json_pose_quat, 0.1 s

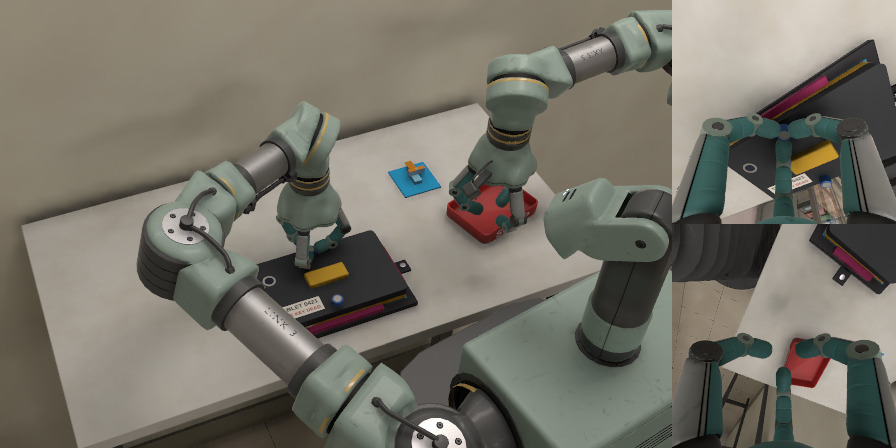R 366 -152 122, 0 0 -100, 99 -16 0, 30, tips 0 -23 133, 20 11 132, -20 11 132. L 508 82 37, 0 0 -100, -23 -97 0, 11, tips 0 14 132, 12 -6 132, -11 -7 132. Base. Camera -311 568 1081, 58 -38 -72, -53 -85 1
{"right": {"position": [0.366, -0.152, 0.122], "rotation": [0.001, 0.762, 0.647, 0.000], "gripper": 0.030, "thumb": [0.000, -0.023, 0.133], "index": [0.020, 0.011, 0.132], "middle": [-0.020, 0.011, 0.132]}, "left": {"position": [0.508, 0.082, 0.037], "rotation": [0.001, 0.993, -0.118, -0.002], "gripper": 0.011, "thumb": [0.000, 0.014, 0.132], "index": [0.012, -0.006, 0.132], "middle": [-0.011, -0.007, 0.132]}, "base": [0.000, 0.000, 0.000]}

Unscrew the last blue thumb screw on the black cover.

{"right": {"position": [0.366, -0.151, 0.122], "rotation": [0.001, 0.763, 0.646, 0.000]}, "left": {"position": [0.509, 0.082, 0.038], "rotation": [-0.001, 0.986, 0.169, -0.001], "gripper": 0.000, "thumb": [0.000, 0.007, 0.127], "index": [0.001, -0.001, 0.123], "middle": [-0.001, 0.000, 0.123]}}
